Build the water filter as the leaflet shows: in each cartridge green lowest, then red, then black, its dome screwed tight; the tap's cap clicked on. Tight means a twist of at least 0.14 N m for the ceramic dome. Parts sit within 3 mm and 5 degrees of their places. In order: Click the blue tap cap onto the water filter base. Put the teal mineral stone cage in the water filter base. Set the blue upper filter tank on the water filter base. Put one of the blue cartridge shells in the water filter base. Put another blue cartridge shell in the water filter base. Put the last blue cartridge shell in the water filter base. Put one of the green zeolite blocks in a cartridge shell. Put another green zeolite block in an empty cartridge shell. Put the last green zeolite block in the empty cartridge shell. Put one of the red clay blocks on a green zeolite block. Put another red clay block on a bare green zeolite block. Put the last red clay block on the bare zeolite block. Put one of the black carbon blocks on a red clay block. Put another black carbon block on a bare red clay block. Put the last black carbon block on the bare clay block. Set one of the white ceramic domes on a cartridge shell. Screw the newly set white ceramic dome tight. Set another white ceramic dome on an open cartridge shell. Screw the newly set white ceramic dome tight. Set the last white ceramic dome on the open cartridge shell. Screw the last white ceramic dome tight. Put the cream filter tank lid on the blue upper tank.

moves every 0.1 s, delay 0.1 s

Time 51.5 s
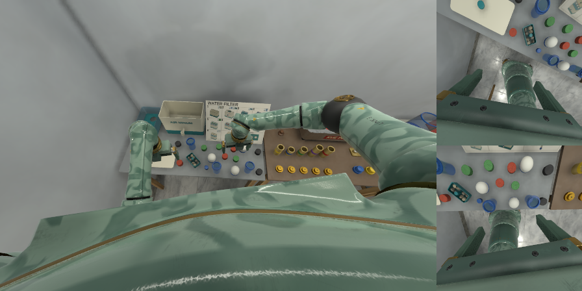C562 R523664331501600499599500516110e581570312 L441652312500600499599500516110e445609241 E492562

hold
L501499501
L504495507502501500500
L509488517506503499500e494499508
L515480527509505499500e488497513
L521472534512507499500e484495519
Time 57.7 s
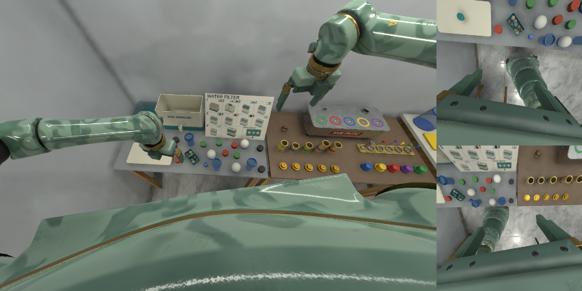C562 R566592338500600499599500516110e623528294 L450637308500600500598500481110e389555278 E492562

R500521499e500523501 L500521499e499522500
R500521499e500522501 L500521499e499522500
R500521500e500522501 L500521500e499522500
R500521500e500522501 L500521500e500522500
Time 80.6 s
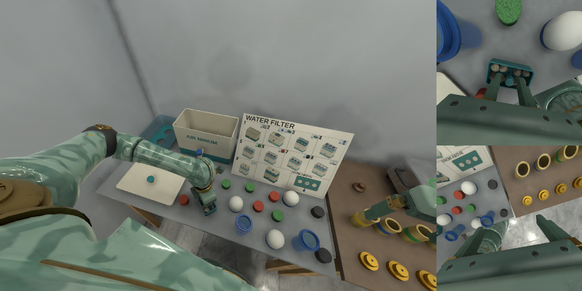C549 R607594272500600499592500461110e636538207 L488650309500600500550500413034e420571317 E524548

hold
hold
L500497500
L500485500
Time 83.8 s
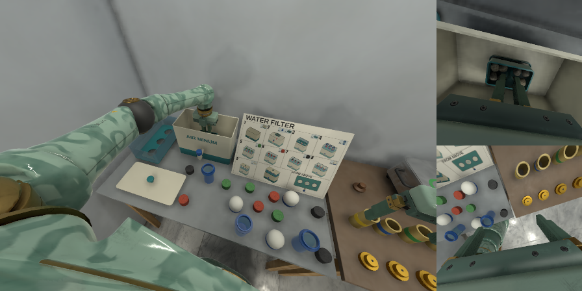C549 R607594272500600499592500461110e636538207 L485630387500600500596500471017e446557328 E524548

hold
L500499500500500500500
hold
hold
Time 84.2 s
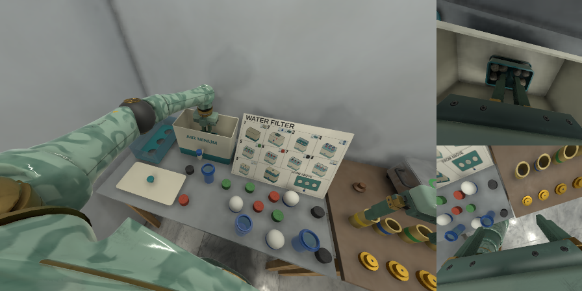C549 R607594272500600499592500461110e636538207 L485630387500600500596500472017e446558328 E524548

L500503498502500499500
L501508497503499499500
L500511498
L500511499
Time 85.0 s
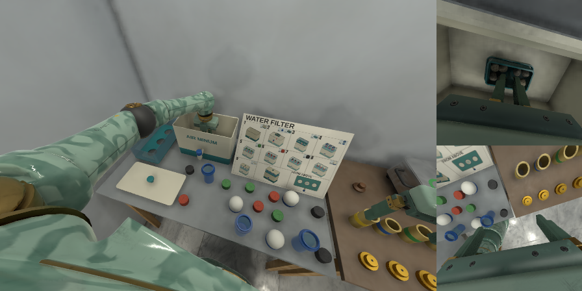C549 R607594273500600499592500461110e636538207 L485636387501600503596500473017e446561327 E524548

hold
L499501499500500500510
L499498499
L500485500
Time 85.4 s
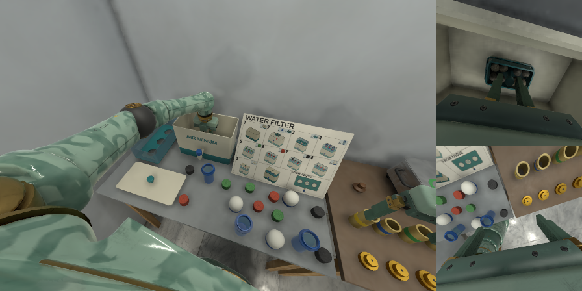C549 R607594272500600499592500461110e636538207 L485636386501600503596500473027e446561327 E524548

L499469500
L495454498
L489446496e473471505
L477445493
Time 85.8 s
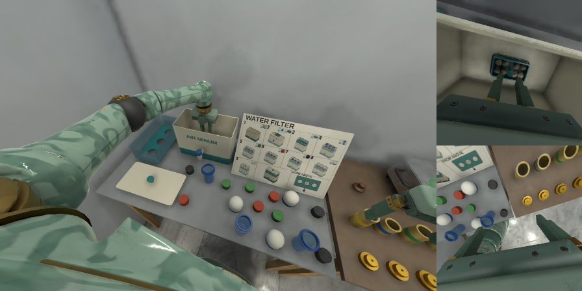C549 R607594272500600499592500461110e636538207 L484622386501600503596500473027e440556328 E524548

L465448490499500500500
L454459486
L446470484498501500500
L440482482
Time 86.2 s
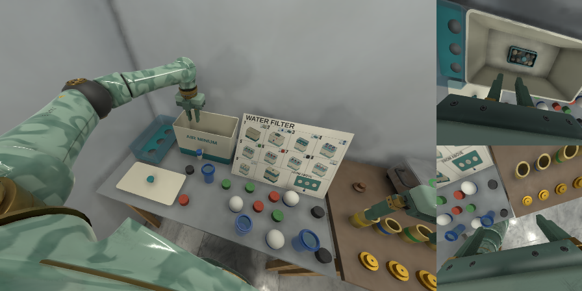C549 R607594272500600499592500461110e636538207 L469603382501600503596500473027e423545327 E524548

L438492482498500501500
L439506482
L442519483
L448533485
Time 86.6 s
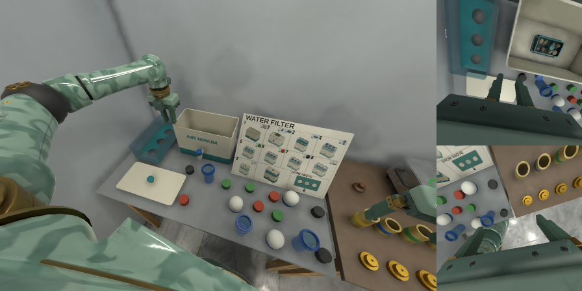C549 R607594272500600499592500461110e636538207 L444602374500600501596500472027e403542317 E524548

L456543488
L465549490
L473548492
L483541495
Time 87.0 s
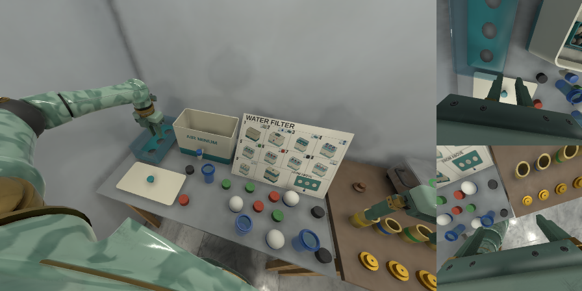C549 R607594272500600499592500461110e637538207 L427620369500600501596500472027e392546308 E524548

L492530498
L499517499
hold
L500500499500500500500
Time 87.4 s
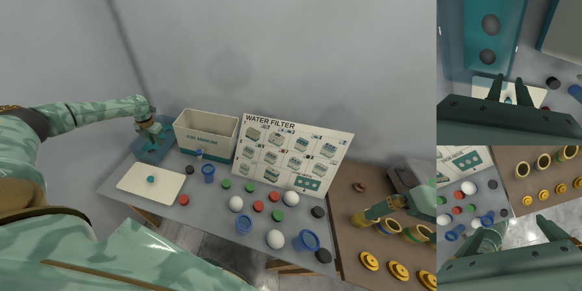C549 R607594272500600499592500461110e637538207 L424631368500600501596500472027e392550307 E524548

hold
L500500500
L500507499
L499514497
L499520497
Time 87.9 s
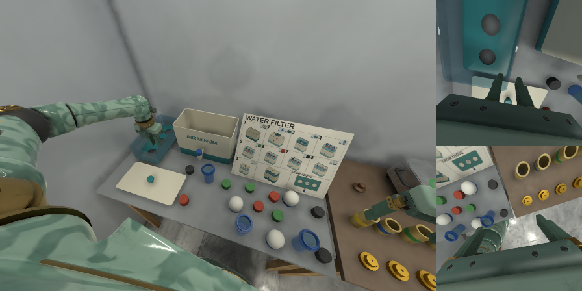C549 R607594272500600499592500461110e636538207 L424632368500600500596500472027e393551307 E524548

L499523499500501500500
L500524500e508507505
L500523500
L500519500
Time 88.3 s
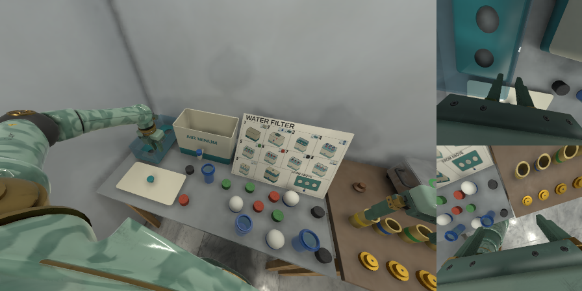C549 R607594272500600499592500461110e637538207 L424641367500600500596500471027e395554309 E524548

L500515499
L500507500
hold
hold
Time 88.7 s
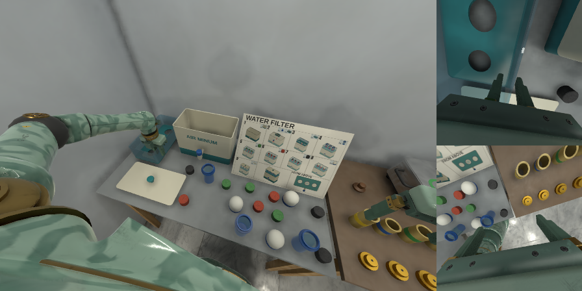C549 R607594272500600499592500461110e637538207 L424648367500600500596500471027e397557310 E524548

hold
hold
L500500499500500500473
hold
hold
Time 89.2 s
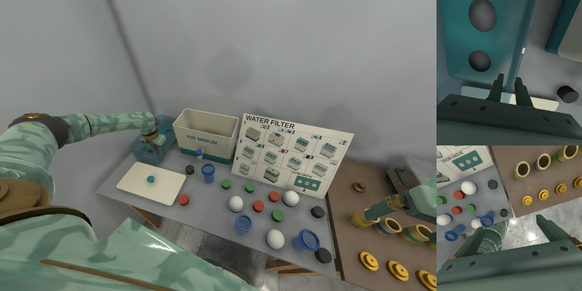C549 R607594272500600499592500461110e637538207 L424648367500600500596500471009e397557310 E524548

hold
L500497500
L500485500
L500468500
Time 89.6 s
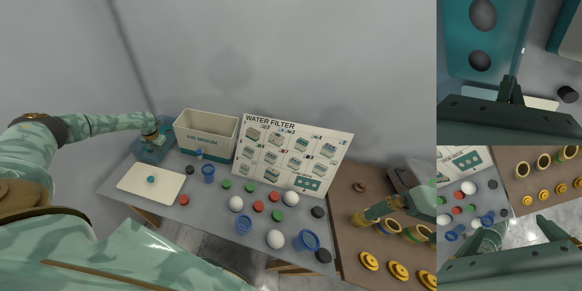C549 R607594272500600499592500461110e637538207 L424647367500600500596500471004e397557309 E524548

L500450501
L500438501
L500432501
L500432500
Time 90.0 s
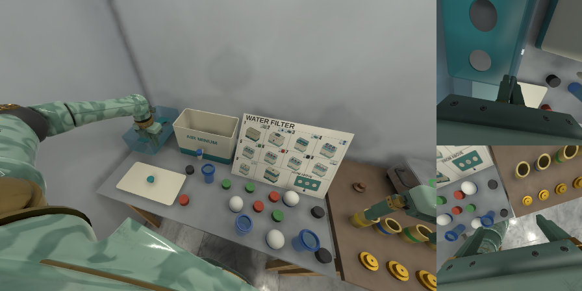C549 R607594272500600499592500461110e637538207 L424627367500600499596499472004e392550307 E524548

L501431498
L503431495502502500500
L508435489502509501500
L514443483502517501500
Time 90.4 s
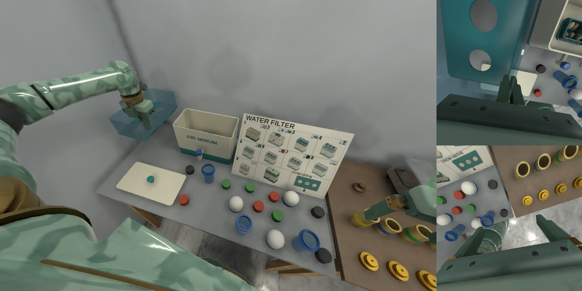C549 R607594272500600499592500461110e637538207 L425599365501600499595499470004e388542304 E524548

L520458475502527500500
L524473471502534500500
L529486476502538500500
L533493486501538500500
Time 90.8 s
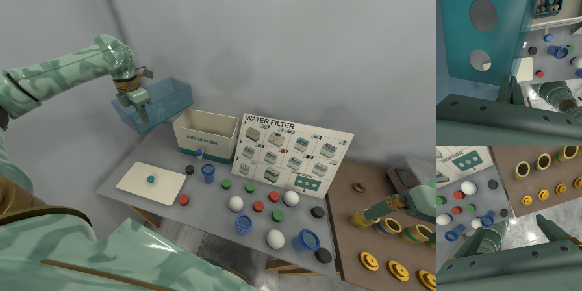C549 R607594272500600499592500461110e637538207 L433585355500600499575499434004e386538302 E524548

L533499504501537500500e516500518
L529502520502536500500
L525503531503537499500
L521504536503537499500
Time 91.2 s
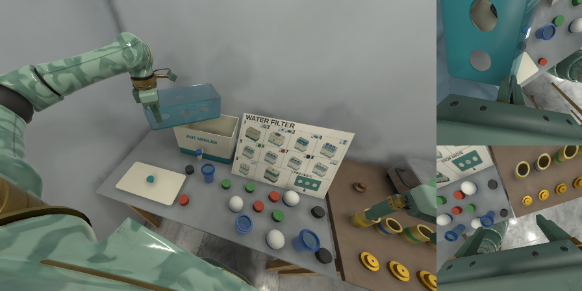C549 R607594272500600499592500461110e636538206 L446585358499600498528498404004e392538309 E524548

L520505539503536499500
L520507540503534499500
L517509534502523499500
L512511524502512499500
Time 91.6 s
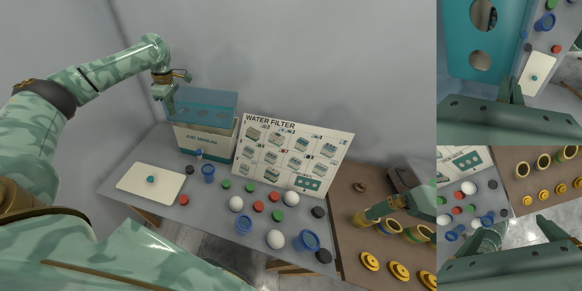C549 R607594272500600499592500461110e636538206 L454588374499600498477498403004e406542319 E524548

L506507513
L502501504502501498500
hold
hold
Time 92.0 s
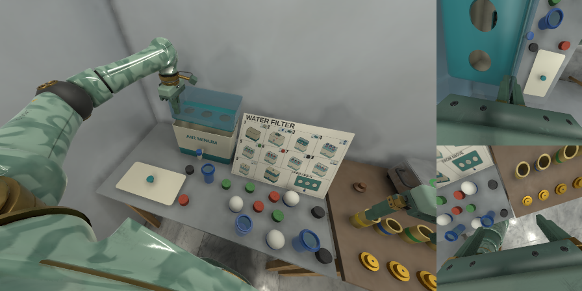C549 R607594272500600499592500461110e637538206 L456591379498600499471499404004e413544323 E524548

L500498500501500497500
hold
L499502496501499497500
L497509491500498495500
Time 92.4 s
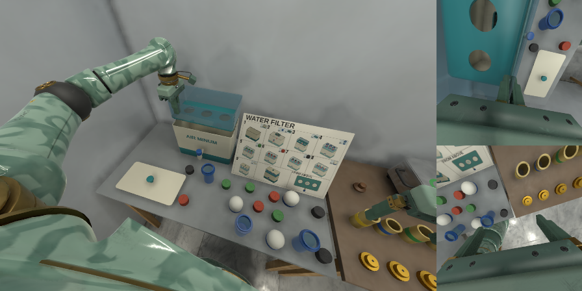C549 R607594272500600499592500461110e637538206 L456591379500600500471500404004e412544322 E524548

L496513490500498495500
L497513494
L499511498
L501509499
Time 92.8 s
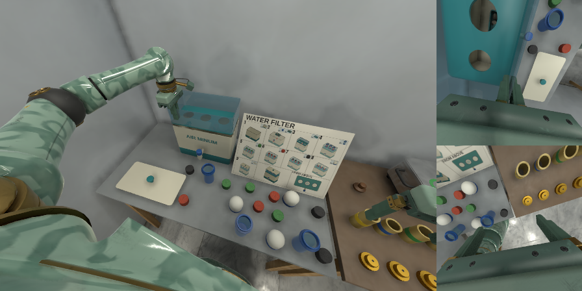C549 R607594272500600499592500461110e637538206 L455597376503600500473500404004e408547320 E524548

L501506499
hold
hold
hold
L500501500500500499540
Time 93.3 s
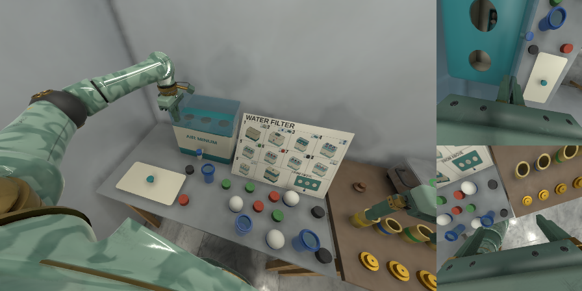C549 R607594272500600499592500461110e636538207 L455599376503600500473501404004e408548320 E524548

L500500500500500499540
L500500500500500499540
L500499500500500499522
hold
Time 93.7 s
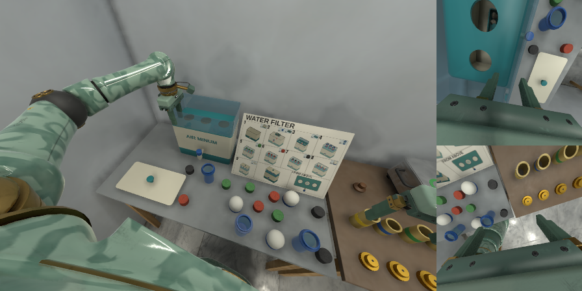C549 R607594272500600499592500461110e637538207 L455600376503600500473500404055e409548320 E524548

hold
L499492499500499500500
L499479499500497500500
L500463499500492500500
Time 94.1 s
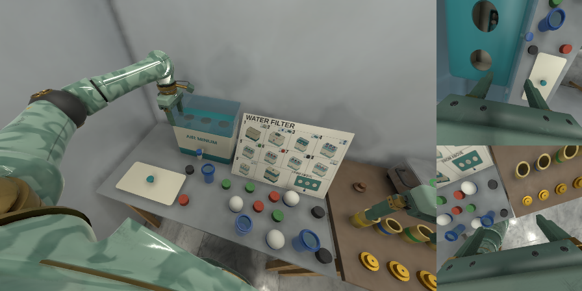C549 R607594272500600499592500461110e637538206 L455598376503600499474500404066e408548320 E524548

L500451497500487500500
L499452487499482501500
L497465472499479501500
L496492461499476501500
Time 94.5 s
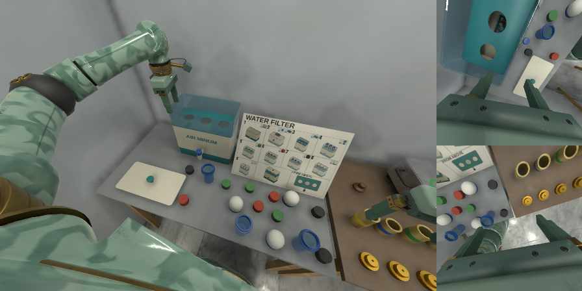C549 R607594272500600499592500461110e636538207 L455579373503600500494500400066e407539320 E524548

L496522458499475501500
L496543458499474500500
L497550461499475500500
L497553463498475500500
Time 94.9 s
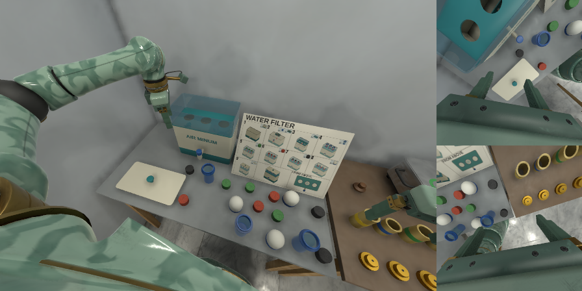C549 R607594272500600499592500461110e636538207 L454589356502600501530501405066e397539313 E524548

L497554466498476500500
L497553471499478500500
L499552477499481500500
L499546485499485500500
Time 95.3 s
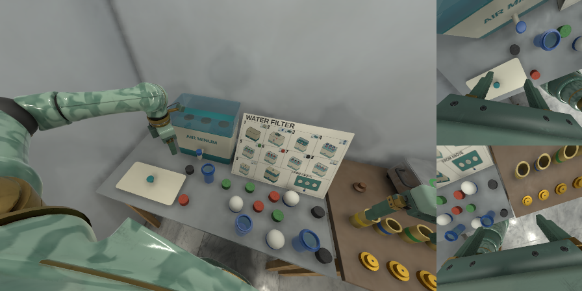C549 R607594272500600499592500461110e637538207 L453611343501600500560500420066e391545307 E524548

L500536493500490500500
L500522498500495500500
L500510499500498500500
hold
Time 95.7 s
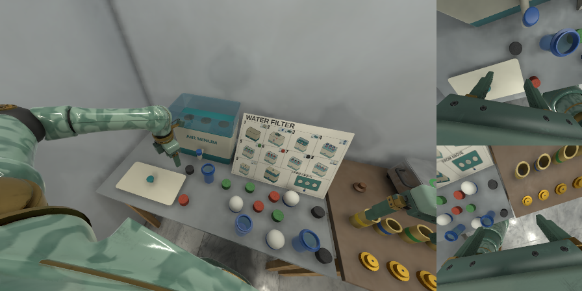C549 R607594272500600499592500461110e637538207 L453625340500600500570500428066e392549307 E524548

hold
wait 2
B500500499
B498499490
B494497473
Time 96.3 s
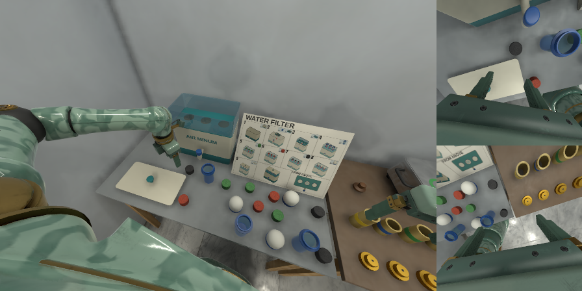C549 R607594272500600499592500461110e637538207 L453625340500600500570500428066e391550306 E524548

B489494455
B486493442
B485492437
B486493439
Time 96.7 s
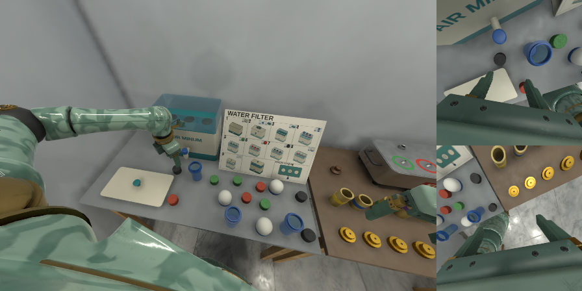C549 R607594272500600499592500461110e636538211 L453624340500600500570500428066e389550305 E524548

B488494449
B492496464
B496497482
hold
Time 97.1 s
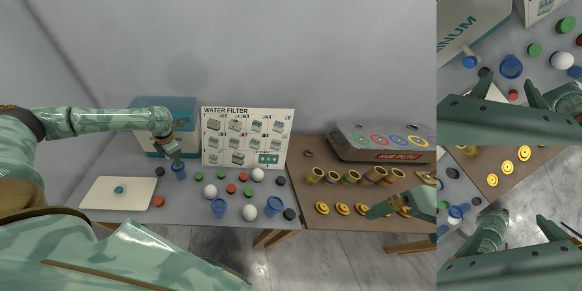C549 R607594272500600500592500461110e636538208 L453624341500600500570500428066e391550307 E524548

hold
hold
hold
hold
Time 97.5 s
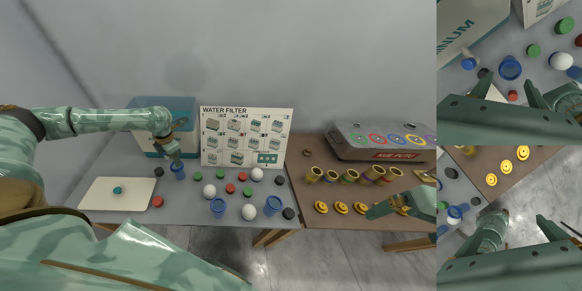C549 R607594272500600499592500461110e637538206 L453625340500600500570500428066e392550306 E524548

hold
hold
L501506500
L502514500
L502519500
